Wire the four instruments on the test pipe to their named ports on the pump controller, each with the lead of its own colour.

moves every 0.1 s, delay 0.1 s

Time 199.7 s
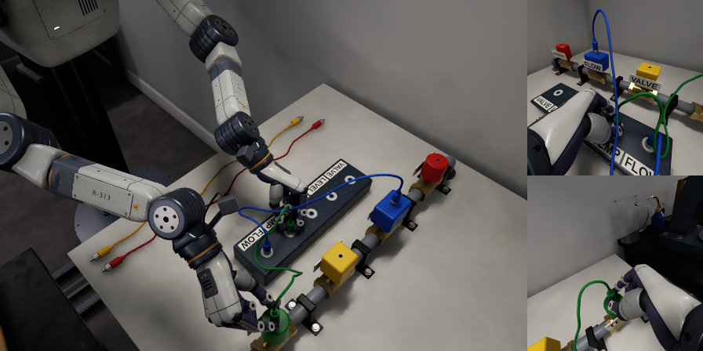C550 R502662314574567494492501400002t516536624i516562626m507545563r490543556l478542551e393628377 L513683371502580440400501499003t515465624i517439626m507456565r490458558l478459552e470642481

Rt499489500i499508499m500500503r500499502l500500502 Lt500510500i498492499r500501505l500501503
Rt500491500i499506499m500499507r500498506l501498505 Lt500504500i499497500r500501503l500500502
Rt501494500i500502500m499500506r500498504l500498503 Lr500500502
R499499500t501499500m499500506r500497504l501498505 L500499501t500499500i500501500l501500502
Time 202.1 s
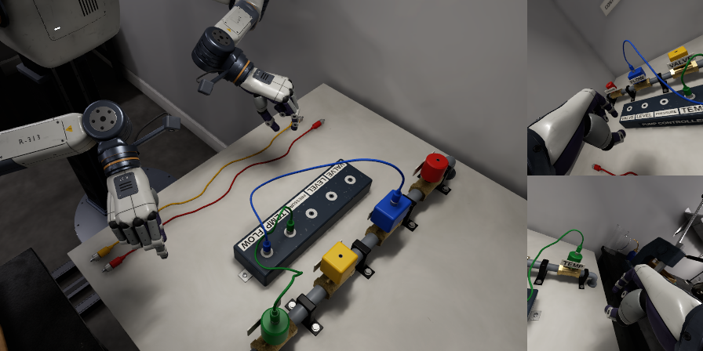C550 R455654343523592468524463410015t515525624i515569626m506543574r490540566l479540560e356623361 L512656419532594486412535531016t515475624i515432625m507456574r490460566l479461559e493631515

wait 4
R500500501
hold
hold
hold
R499500499 L499500499
R496500497 L497500497 B501502502
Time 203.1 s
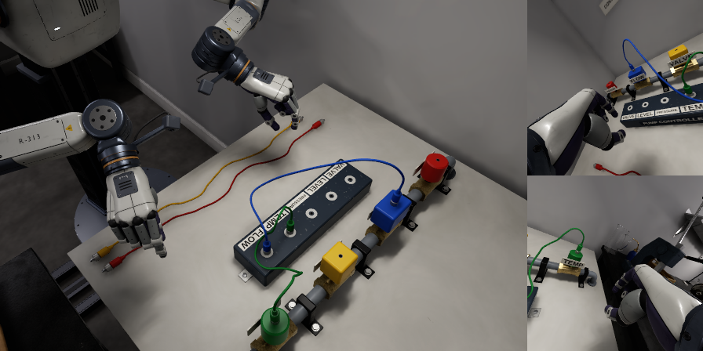C550 R454654343522592468525463410015t515525624i515569626m506543574r490540566l479540560e356623361 L512656419532594487412535531016t515475624i515432625m507456574r490460566l479461559e493631515

R492500494500501500500 L495500493500501500500 B501504504
R489500492 L492500489500502500500 B501506506
R485500490500502500500 L489500486500502500500 B501508508
R480500486500502500500 L486500482500502500500 B501511510
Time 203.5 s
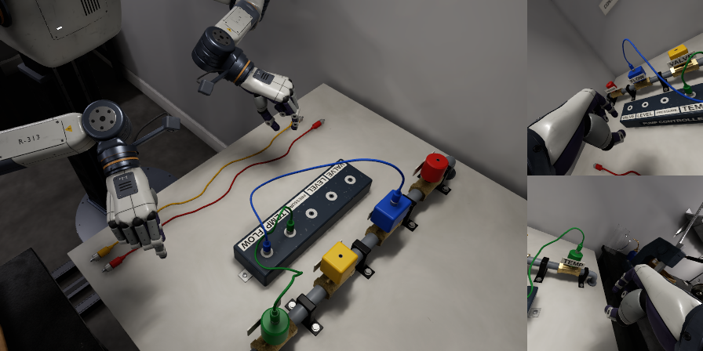C550 R455654343523592469525463410015t515525624i515569626m506543574r490540566l479540560e356623361 L512656419532594487412535531016t515475624i515432625m507456574r490460566l479461559e493631515

R477500484500503500500 L484500479500502500500e495499479 B502512511
R475500482500503501500 L482500477500503500500e494499478 B503513512
R473501480500503501500 L481501475500503500500e493499476 B503514514
R471500479500503500500 L479501473500503500500e492499475 B503515515
